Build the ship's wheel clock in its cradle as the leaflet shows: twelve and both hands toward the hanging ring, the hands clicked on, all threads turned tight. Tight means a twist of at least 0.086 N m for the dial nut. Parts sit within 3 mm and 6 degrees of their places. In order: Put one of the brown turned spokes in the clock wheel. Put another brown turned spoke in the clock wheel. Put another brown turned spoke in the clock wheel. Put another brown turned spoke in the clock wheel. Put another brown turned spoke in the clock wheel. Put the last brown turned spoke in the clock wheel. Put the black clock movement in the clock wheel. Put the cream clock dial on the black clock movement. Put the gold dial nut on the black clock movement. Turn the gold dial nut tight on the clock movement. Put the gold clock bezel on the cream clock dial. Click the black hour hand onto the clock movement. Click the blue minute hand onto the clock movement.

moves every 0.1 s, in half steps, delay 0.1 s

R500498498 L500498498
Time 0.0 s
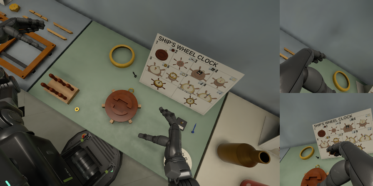C571 R521624264437558552565503576096t515488623i521606624m504606625r487607622l472604602e543658172 L405623352590543504508492401096t515512623i521394624m504394625r487393622l472396602e343676312

R500494498 L500494498
R499484498e497484495 L499484498e502488500
R497472495e494470490 L497472495e502478499
R497460495502500499500e489458485 L497460495502500499500e501466494
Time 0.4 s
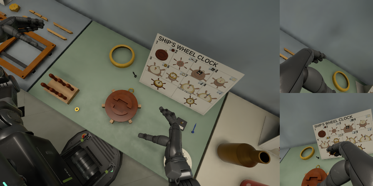C571 R520621263437558552565503576096t515488623i521606624m504606625r487607622l472604602e543655171 L405620352590543504508493401096t515512623i521394624m504394625r487393622l472396602e343673313

R499454496e490452489 L499452496e499458496
R501446496e491444494 L501444496e496446501
R500450498e492448498 L500448498e496448501
R500454500e493452496 L500456500e497456497
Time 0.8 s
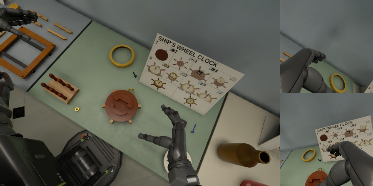C571 R520610263437558552565502576096t515488623i521606624m504606625r487607622l472604602e541644170 L405610352590542504508493401096t515512623i521394624m504394625r487393622l472396602e343663312

R500458500e491456496 L500458500e499458496
R502458499e491456496 L502458499e499458496
R502460499e491458494 L500458498e499460496
R502460499e493456496 L502458499e499458496
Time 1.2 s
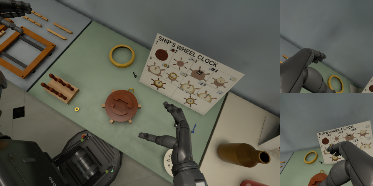C571 R520601263437558552565502576096t515488623i521606624m504606625r487607622l472604602e539634169 L405601352590542504508493401096t515512623i521394624m504394625r487393622l472396602e342654312

R502462499e493458496 L502460499e499460496
R502460500e493456496 L502460500e499458498
R502462500e495458497 L502462500e499460496
R500462498e494460499 L500460500e500460498
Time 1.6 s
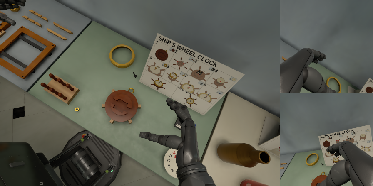C571 R520593263437558552565502576096t515488623i521606624m504606625r487607622l472604602e538625168 L405593352590543504508493401096t515512623i521394624m504394625r487393622l472396602e342645311

R502464499e494460499 L500462498e500462498
R502462499e496460499 L502462499e500460498
R502464499e496460499 L502462499e500462498
R502464500e496462499 L502462500e502462499
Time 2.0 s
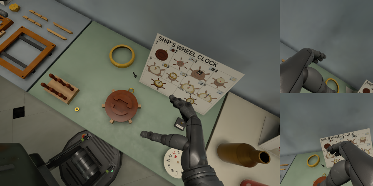C571 R520584263437558552565502576096t515488623i521606624m504606625r487607622l472604602e537617167 L405584352590543504508493401096t515512623i521394624m504394625r487393622l472396602e342637310

R502466500e496462499 L502464500500500502500e502464499
R502462499500500502500e496460499 L502462500e504462499
R502464499e496460499 L502462499e505464497
R500470498e495464495 L502470499e506472493
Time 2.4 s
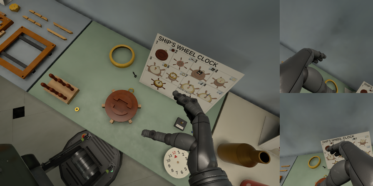C571 R521577263437558552565503576096t515488623i521606624m504606625r487607622l472604602e536609167 L405576352590543504508493401096t515512623i521394624m504394625r487393622l472396602e343629310

R500480500e497476495 L502480499e505482495
Le504492499
L500496498
hold
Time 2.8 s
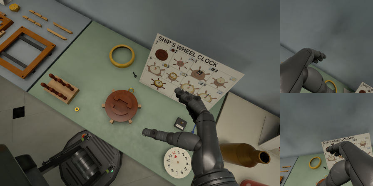C571 R521576264437558552565503576096t515488623i521606624m504606625r487607622l472604602e536606166 L405575352590543504508493401096t515512623i521394624m504394625r487393622l472396602e344627309

hold
hold
hold
B501494504
B504484510
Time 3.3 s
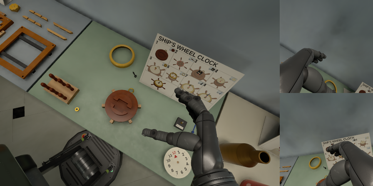C571 R520575264437558552565503576096t515488623i521606624m504606625r487607622l472604602e536606166 L405575352590543505508493401096t515512623i521394624m504394625r487393622l472396602e344627309

R506498493500500500500 L505496495500500500500 B507472517
B510461524
R514502493 B512451530
B514445534
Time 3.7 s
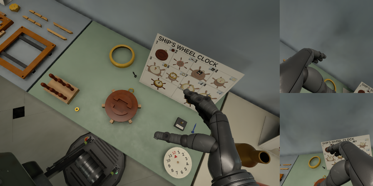C571 R533575261433558547559503581096t515488623i521606624m504606625r487607622l472604602e553606165 L410575340589543512516493402096t515512623i521394624m504394625r487393622l472396602e351627296

B515440537
B516437539
B517437539
B516440537
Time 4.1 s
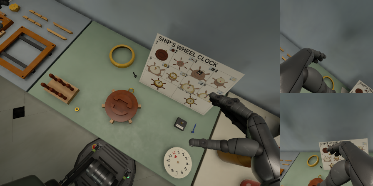C571 R549575260428558539549503587096t515488623i521606624m504606625r487607622l472604602e580606167 L419575324588543522527493404096t515512623i521394624m504394625r487393622l472396602e365627273

B515443536
B513449532
B511458526
L493500502 B508466521
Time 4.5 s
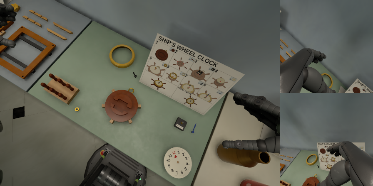C571 R562575260425557532542503591096t515488623i521606624m504606625r487607622l472604602e603606172 L427574314585543529535493407096t515512623i521394624m504394625r487393622l472396602e379627256

B505478514
B502490506
hold
hold
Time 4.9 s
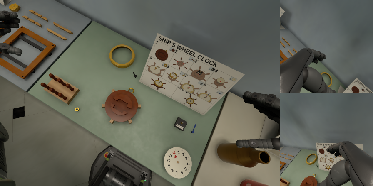C571 R565575261424558530539503592096t515488623i521606624m504606625r487607622l472604602e609606173 L428575311585543531538493408096t515512623i521394624m504394625r487393622l472396602e383627252

hold
hold
hold
hold
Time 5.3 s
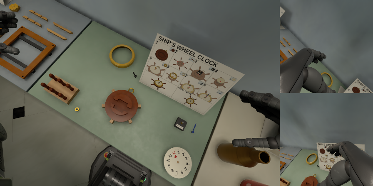C571 R565575261424558531539503592096t515488623i521606624m504606625r487607622l472604602e608606173 L428575311585543531537493408096t515512623i521394624m504394625r487393622l472396602e382627252

hold
hold
hold
Li499500500m500504500
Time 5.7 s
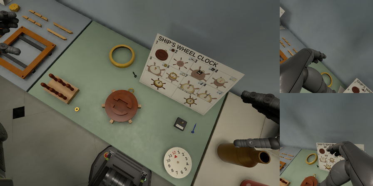C571 R565575261424558531539503592096t515488623i521606624m504606625r487607622l472604602e608606173 L428575311585543531537493408096t515512623i521394624m504394625r487393622l472396602e382627252

Li498500500m500524497r500516501l500505502
Li496500500m501550480r500543492l502529507
Li495500500m502554456r502562465l506558491
Lm502533457r503547448l507558463
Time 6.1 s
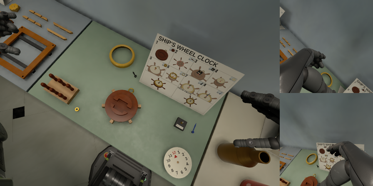C571 R565575261424558531539503592096t515488623i521606624m504606625r487607622l472604602e608606173 L428575311585543531537493408074t515512623i516395624m505451593r488451600l475444603e382627252

Lm501512474l505532455
Ll501507468
Lm500501495l500500490
Lr500499496l500499495
